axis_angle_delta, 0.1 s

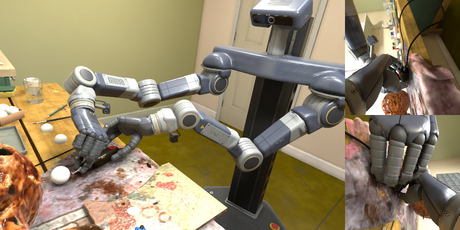R 727 -208 823, 57 13 -81, -7 99 11, 0, tips 15 36 124, 16 56 126, 7 44 69, -10 40 61, -21 40 55. L 639 -211 822, 85 -1 -52, -8 99 -15, 29, tips 14 -26 124, 20 -71 125, 4 -69 124, -12 -66 122, -28 -68 109. Camera 991 232 1175, -76 -53 -38, -60 79 10

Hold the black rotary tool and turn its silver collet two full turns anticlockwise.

right position: 0.1 0.0 -0.2; rotation: 1.00 0.00 -0.01 16.6; thumb: 0.1 0.6 -0.2; index: 0.1 -0.7 -0.3; middle: 0.0 0.0 -0.3; ring: 0.0 0.1 -0.1; little: 0.0 0.1 -0.2
left position: 0.0 0.0 -0.6; rotation: 0.64 0.77 -0.06 0.7; gripper: 1.4; thumb: 0.4 -1.9 -0.5; index: 0.0 1.7 -0.5; middle: 0.0 0.4 -0.1; ring: 0.0 -0.1 0.0; little: 0.0 0.0 0.0
